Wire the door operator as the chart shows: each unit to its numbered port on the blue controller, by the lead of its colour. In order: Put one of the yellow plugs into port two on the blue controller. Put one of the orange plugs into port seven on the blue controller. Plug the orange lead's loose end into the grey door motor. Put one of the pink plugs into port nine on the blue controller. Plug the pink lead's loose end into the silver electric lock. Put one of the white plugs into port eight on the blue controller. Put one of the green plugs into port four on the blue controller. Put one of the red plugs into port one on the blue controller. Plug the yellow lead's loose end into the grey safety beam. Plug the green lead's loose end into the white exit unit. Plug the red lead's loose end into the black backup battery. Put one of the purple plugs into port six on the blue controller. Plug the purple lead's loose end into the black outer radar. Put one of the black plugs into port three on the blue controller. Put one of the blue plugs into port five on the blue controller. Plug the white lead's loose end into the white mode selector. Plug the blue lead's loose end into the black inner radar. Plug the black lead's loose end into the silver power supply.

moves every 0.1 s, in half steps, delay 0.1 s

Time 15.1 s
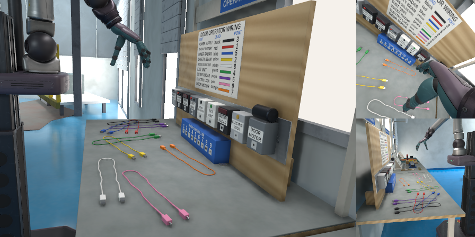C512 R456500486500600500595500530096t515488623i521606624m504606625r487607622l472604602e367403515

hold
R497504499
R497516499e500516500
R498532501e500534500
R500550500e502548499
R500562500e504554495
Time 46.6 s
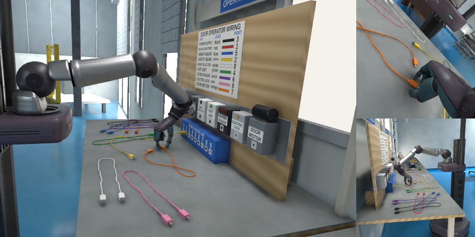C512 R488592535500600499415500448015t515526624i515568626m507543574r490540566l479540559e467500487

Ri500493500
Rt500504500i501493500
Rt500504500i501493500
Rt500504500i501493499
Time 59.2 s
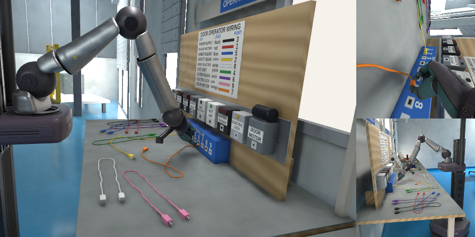C512 R522584521570568522470500595003t515534624i517560625m506544563r489543556l478541551e459469464

hold
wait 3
R498498501t503517494l500501500
hold
hold
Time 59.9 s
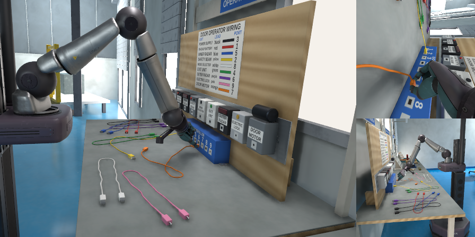C512 R522584521570568522470500595003t516534624i517560625m506544563r489543556l478542551e459469464

R500498500
R504498503
R509498504
R512498505
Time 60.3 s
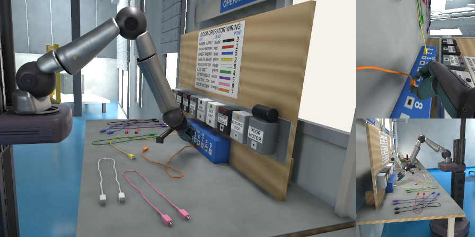C512 R523584521570568522470500595003t516534624i517560625m506544563r489543556l478542551e460469464

R512498505
R511498503
R511498503
hold
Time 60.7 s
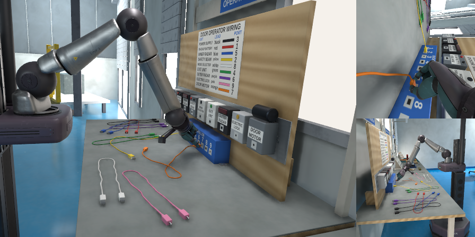C512 R525584522570568522470500595003t517534624i517560625m506544563r489543556l478542551e460470465

R507498501
hold
hold
R511498499500496500500t501521493i502480492
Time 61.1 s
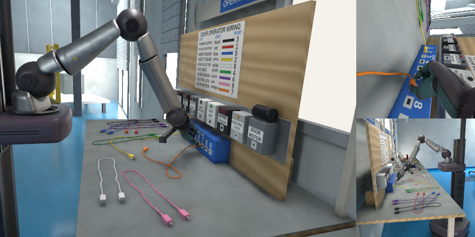C512 R525584522570568522470500595003t517534624i517560625m506544563r489543556l478542551e460470465

R514498497500494500500t503531486i505470485r500499501l501499500
R520498496500494500500t503535483i507466482
R524498494
R527498494t501534483r500501499
